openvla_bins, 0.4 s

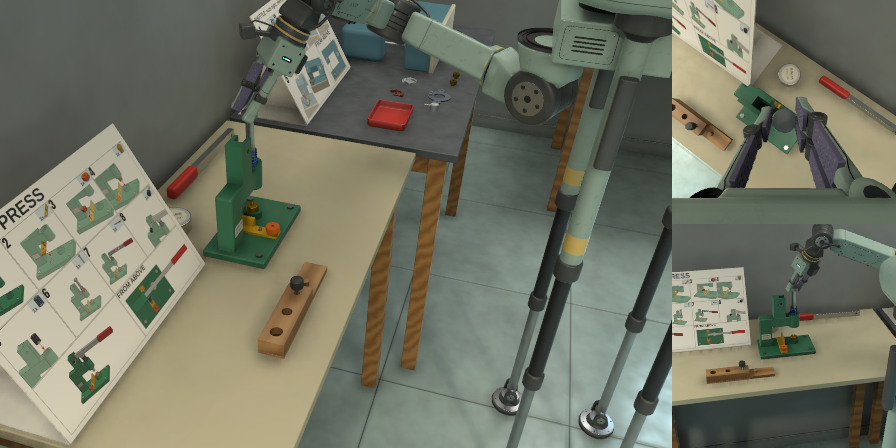R -160 -211 1239, -51 79 34, -32 -55 77, 29. Base. Camera 788, 4 -82 -57

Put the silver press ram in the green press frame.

128 130 129 128 128 128 4 128 128 128
